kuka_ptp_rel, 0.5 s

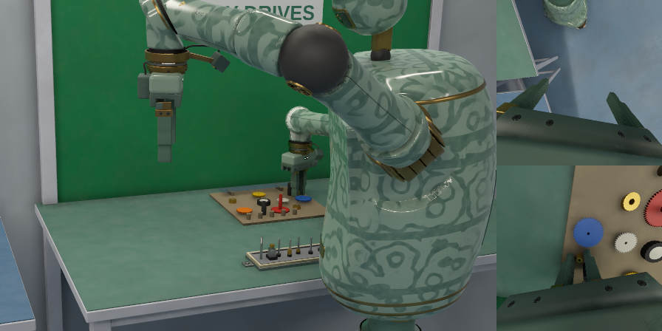R joints -26 55 50 55 90 -100 19, 123 -761 822, -1 0 -100, 70 71 0, 19. L joints 142 45 -115 100 160 -115 88, 444 242 1216, 0 0 -100, 0 100 0, 110. Torso joints 348. Base. Camera 367 1529 1550, -4 -96 -27, -100 3 3

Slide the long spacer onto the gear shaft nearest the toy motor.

R: PTP_REL {A1 -0.21, A2 0.12, A3 0.25, A4 0.21, A5 0.26, A6 -0.36, A7 0.29}
R: GRIP(0.3)
L: PTP_REL {A1 0.37, A2 -0.06, A3 -0.07, A4 -0.23, A5 0.49, A6 -0.40, A7 0.04}
